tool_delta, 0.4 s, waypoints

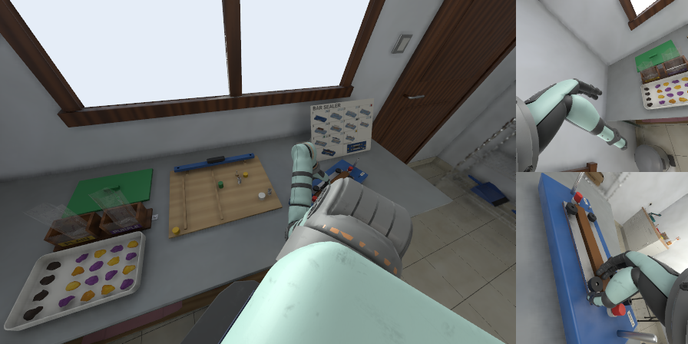R 281 575 475, 0 100 0, 97 0 -24, 35, tips 12 16 104, 20 63 105, 5 65 105. L -491 105 -113, 0 100 0, 79 0 -62, 81, tips 13 10 103, 18 -89 104, 3 -90 105. Base. Head -52 44. Camera 1449, 3 72 70, 100 -4 0

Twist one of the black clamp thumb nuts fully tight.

R501501493500500500501t500500500i500499500m501502501 L501500500500500500500 B500500500
